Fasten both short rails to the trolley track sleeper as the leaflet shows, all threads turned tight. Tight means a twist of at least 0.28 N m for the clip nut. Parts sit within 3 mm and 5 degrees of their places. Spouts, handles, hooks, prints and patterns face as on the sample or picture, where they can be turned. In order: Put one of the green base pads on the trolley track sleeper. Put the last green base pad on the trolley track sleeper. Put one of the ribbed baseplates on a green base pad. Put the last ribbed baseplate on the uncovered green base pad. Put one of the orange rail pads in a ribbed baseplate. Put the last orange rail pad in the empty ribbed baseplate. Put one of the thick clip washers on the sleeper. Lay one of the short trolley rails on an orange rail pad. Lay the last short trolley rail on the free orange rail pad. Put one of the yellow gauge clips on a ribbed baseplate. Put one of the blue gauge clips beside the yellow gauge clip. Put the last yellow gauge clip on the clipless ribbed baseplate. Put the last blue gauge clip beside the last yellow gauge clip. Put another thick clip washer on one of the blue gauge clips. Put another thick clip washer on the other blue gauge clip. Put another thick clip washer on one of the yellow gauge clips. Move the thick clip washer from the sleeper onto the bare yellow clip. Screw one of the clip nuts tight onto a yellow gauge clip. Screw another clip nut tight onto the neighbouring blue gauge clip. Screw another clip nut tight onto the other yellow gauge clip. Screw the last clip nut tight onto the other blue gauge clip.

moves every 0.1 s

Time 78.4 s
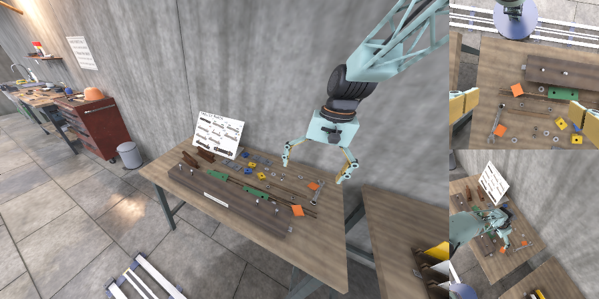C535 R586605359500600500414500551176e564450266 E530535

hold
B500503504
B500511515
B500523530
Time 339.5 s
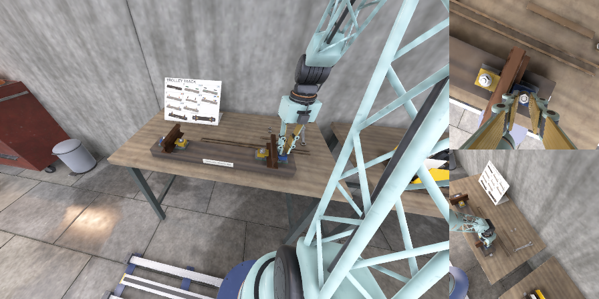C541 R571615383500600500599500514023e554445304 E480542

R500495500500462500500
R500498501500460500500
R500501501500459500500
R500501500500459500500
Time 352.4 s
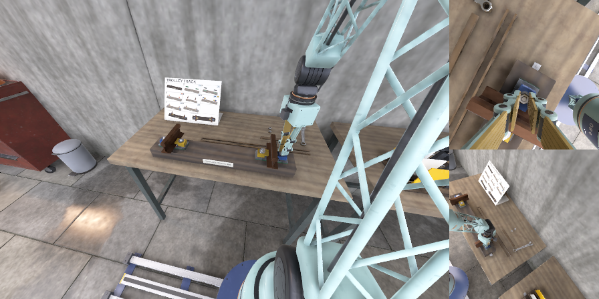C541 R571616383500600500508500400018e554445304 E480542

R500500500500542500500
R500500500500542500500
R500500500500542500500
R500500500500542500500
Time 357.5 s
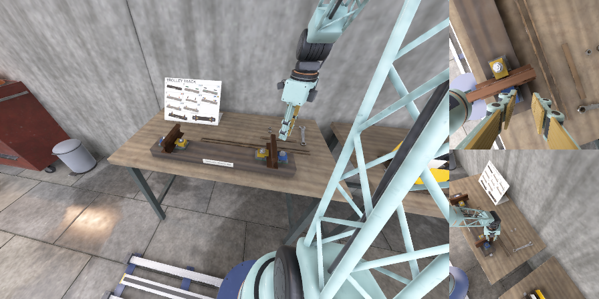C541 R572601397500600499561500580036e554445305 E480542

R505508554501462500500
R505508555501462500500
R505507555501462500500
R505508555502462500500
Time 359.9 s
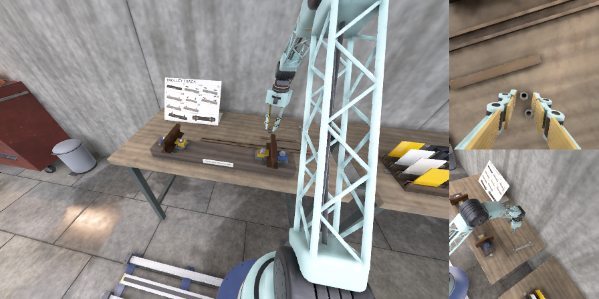C541 R578636461500600500419500559036e563482368 E480542

R500516500
R500511500
R500505500
hold
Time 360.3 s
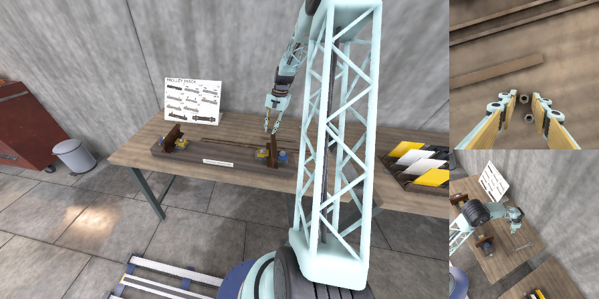C541 R578642462500600500419500559036e563484370 E480542

hold
R500500500500500500464
hold
hold
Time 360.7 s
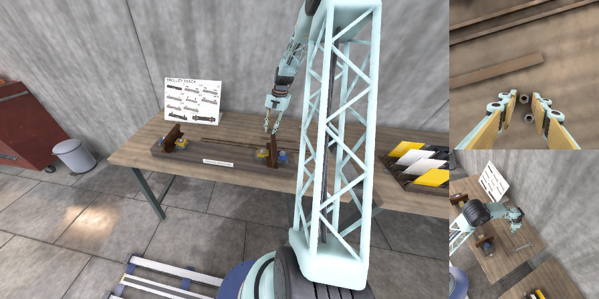C541 R578642462500600500419500559031e563484370 E480542

hold
hold
hold
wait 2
R499495499
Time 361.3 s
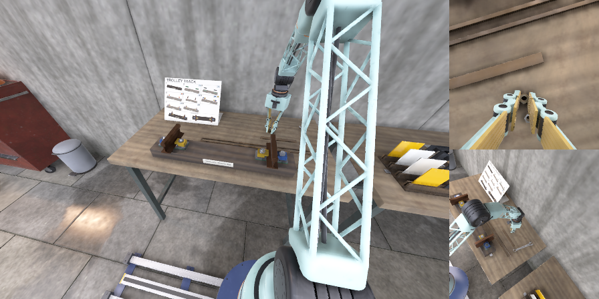C541 R578642462500600500419500559018e563484370 E480542

R497490499500498500500
R490486496500492500500
R480485492500483500500
R469485487500473499500
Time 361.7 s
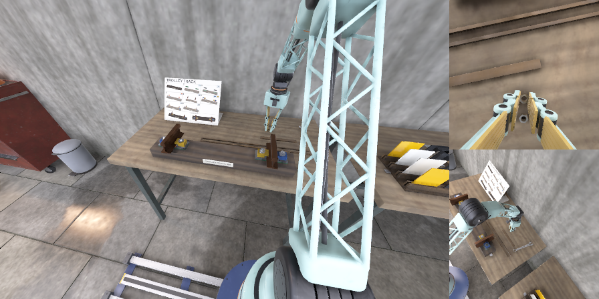C542 R574637460500600500412499548018e561481367 E480542

R460485484499466499500
R454486483499462500500
R453487482498461501500
R453489481498460501500
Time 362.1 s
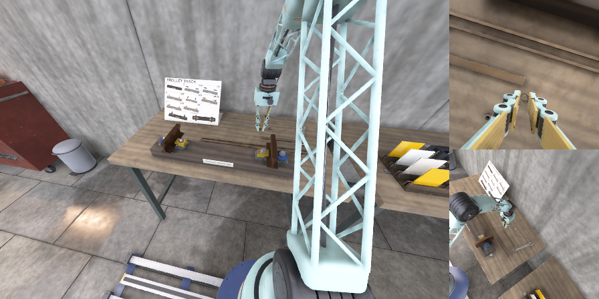C541 R556631453501600501400501497018e550474360 E480542

R453490482499460501500
R453490482499460501500
R453490481499460502500
R452490482498459502500
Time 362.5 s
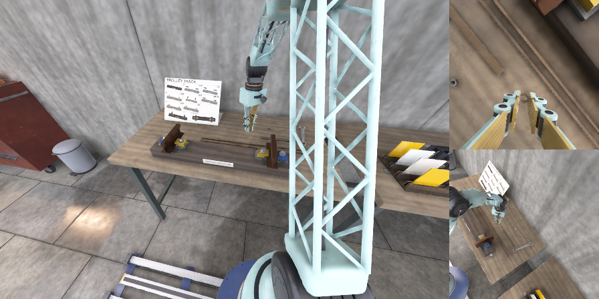C542 R536627445501600501419502442018e540468352 E480542

R452489481498459501500
R452490482499460501500
R453489482499460501500
R453490482499460502500
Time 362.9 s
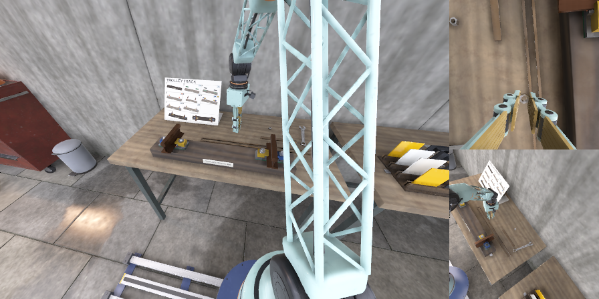C541 R516622438502600501466501406018e530464346 E480542

R453490482499460502500
R453490482499460501500
R452490482499460501500
R452490482498460501500
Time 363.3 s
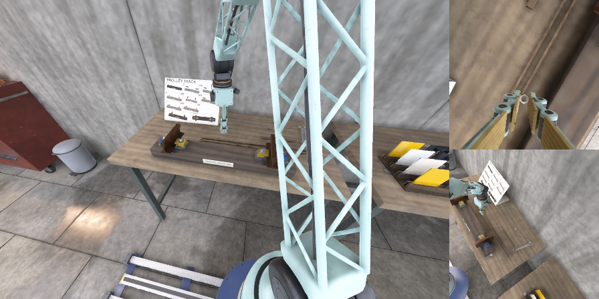C541 R496618430502600501524500403018e521462339 E480542

R452489481498460502500
R452490482499460502500
R453490482499460502500
R452490482499459501500
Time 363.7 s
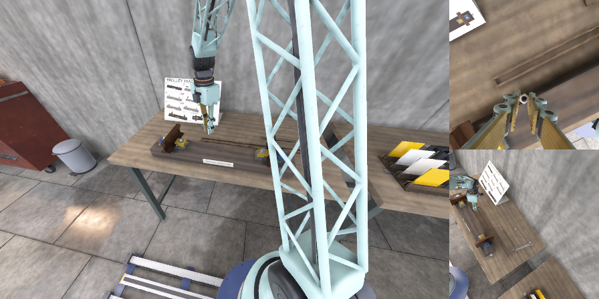C541 R477614422501600501574500433018e513460333 E480542

R452490482499459501500
R452491482499460501500
R454493482499461502500
R456495483499463502500
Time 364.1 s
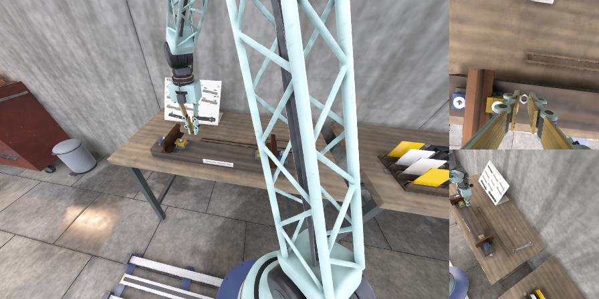C541 R457610414502600501599498486018e504460329 E480542

R461497485499467502500
R470501489499475501500
R479505492499482501500
R488508496499490502500
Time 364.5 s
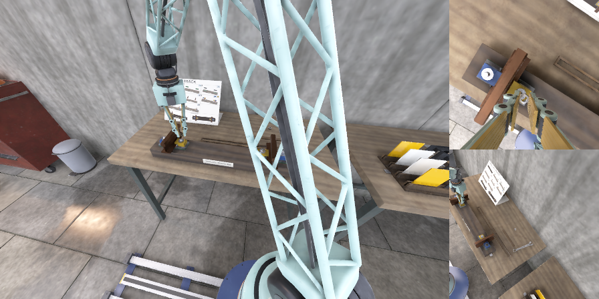C541 R444609410502600501598498522018e498461327 E480542

R495509499
R500506501
hold
R500499500500500500500
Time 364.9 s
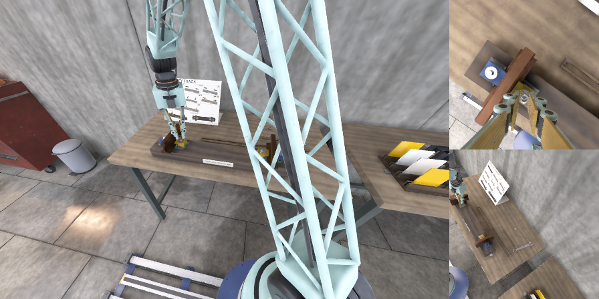C541 R442612409500600500596500527018e497462328 E480542

hold
R500501500
R500503500
R500506499
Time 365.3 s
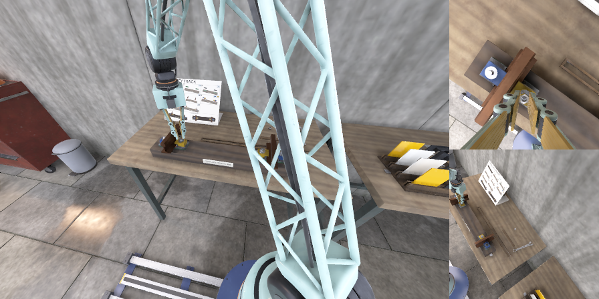C541 R442613409500600500596500528018e497462328 E480542

R500507499
R500506500
R501503500
R500501500
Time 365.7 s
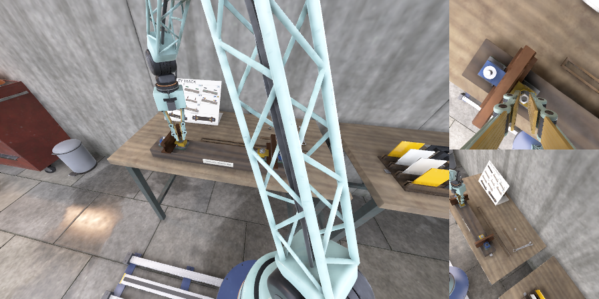C541 R442615409500600500596500528018e497463329 E480542

hold
hold
R500501500500515500500
R500501500500531500500
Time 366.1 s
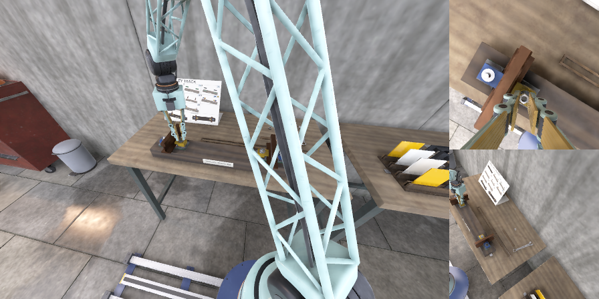C541 R442615409500600500599500514018e497463329 E480542

R500501500500539500500
R500501500500541500500
R500501500500542500500
R500501500500541500500
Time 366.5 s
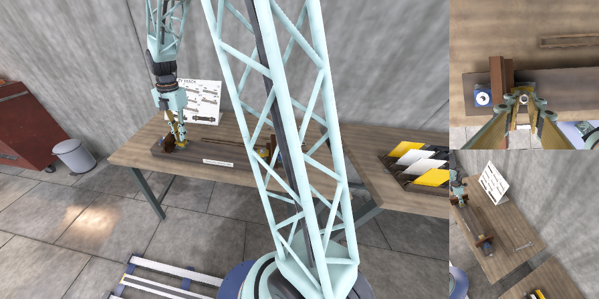C541 R442615409500600500592500462018e497463329 E480542

R500501500500541500500
R500501500500541500500
R500501500500542500500
R500501500500542500500
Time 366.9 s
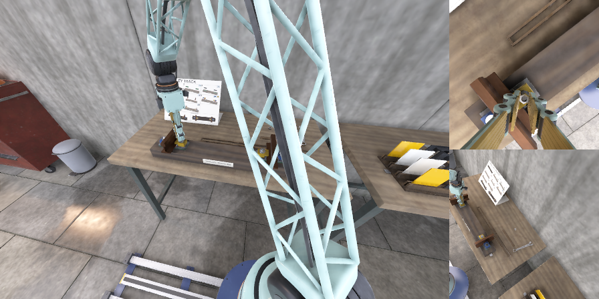C541 R442615409500600500547500412018e497463329 E480542

R500501500500541500500
R500501500500541500500
R500501500500541500500
R500501500500542500500
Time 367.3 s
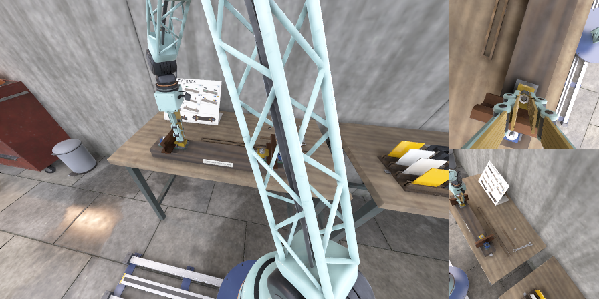C541 R442615409500600500489500401018e497463329 E480542

R500501500500542500500
R500501500500541500500
R500501500500541500500
R500501500500542500500
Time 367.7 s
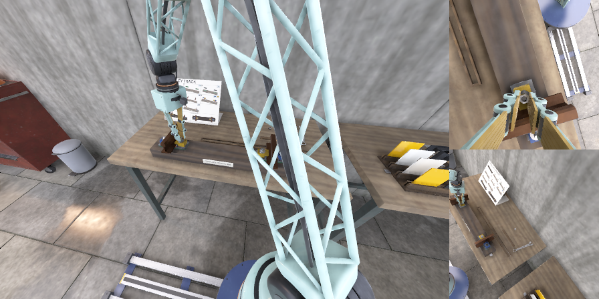C541 R442615409500600500434500425018e497463329 E480542

R500501500500542500500
R500501500500541500500
R500501500500541500500
R500501500500541500500
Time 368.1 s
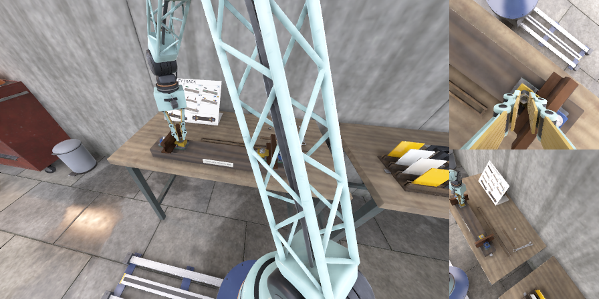C541 R442615409500600500405500469018e497463329 E480542

R500501500500542500500
R500501500500542500500
R500501500500541500500
R500501500500541500500
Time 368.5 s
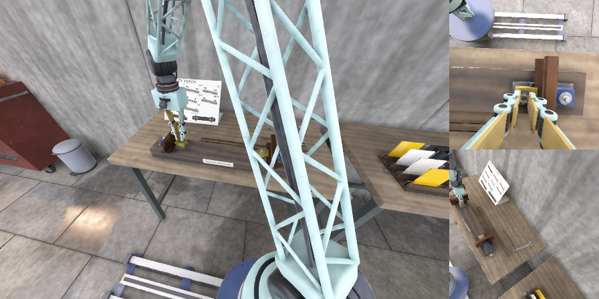C541 R442615409500600500407500537018e497463329 E480542

R500501500500541500500
R500501500500542500500
R500501500500542500500
R500501500500541500500
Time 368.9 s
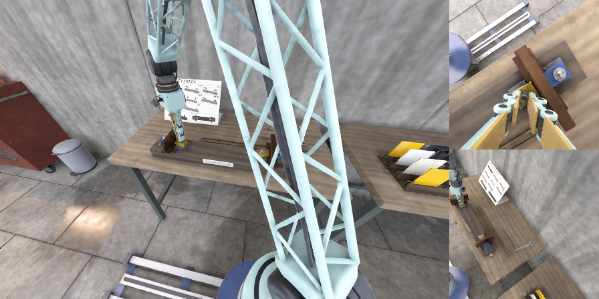C541 R442615409500600500445500584018e497463329 E480542

R500501500500541500500
R500501500500541500500
R500501500500542500500
R500501500500542500500
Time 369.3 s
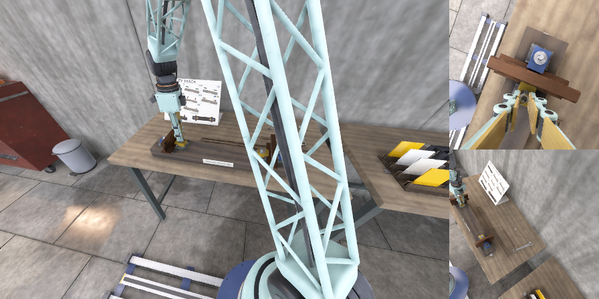C541 R442615409500600500503500600018e497463329 E480542

R500501500500542500500
R500501500500542500500
R500501500500537500500
R500501500500529500500
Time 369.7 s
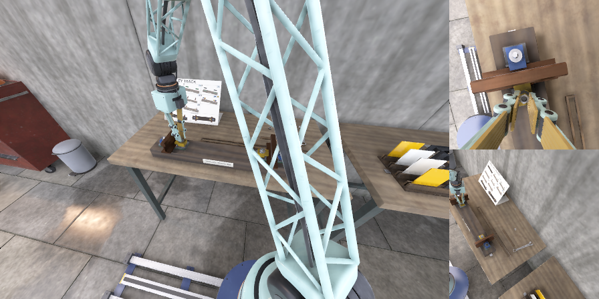C541 R442615409500600500556500583018e497463329 E480542

R500501500500520500500
R500501500500512500510
R500501500500506500505
hold
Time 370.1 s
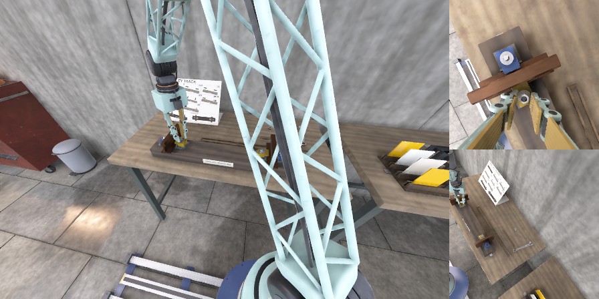C541 R442616409500600500569500572027e497463329 E480542

hold
R500500500500500500500
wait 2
R500495500500485500500
R499492501500471500500
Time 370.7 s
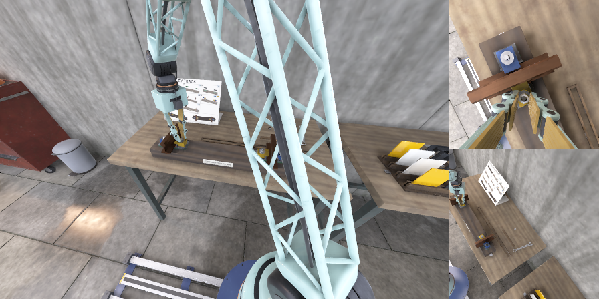C542 R442615409500600500563500577023e497463329 E480542

R499493501500462500500
R500498500500460500500
R500500500500459500500
R500500500500458500500
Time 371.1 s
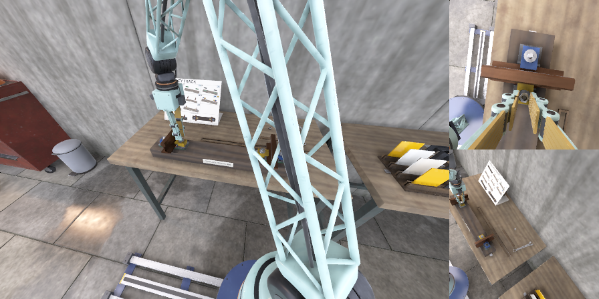C541 R442613409500600500511500599023e497462328 E480542

R500500500500458500500
R500500500500459500500
R500500500500459500500
R500500500500459500500
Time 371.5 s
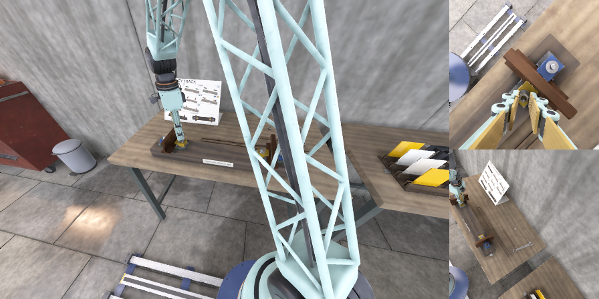C541 R442613409500600500452500588023e497462328 E480542

R500500500500459500500
R500500500500459500500
R500500500500458500500
R501500500500458500500
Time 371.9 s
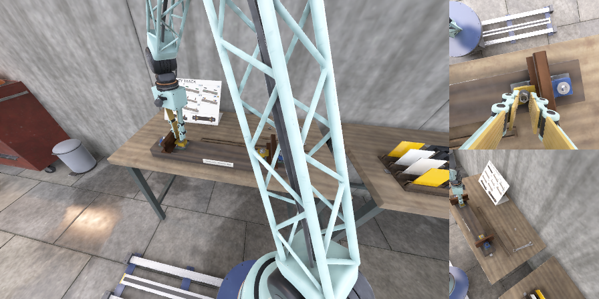C541 R442613409500600500410500545023e497462328 E480542

R500500500500459500500
R500500500500459499500
R500500500500459499500
R500500500500459500500
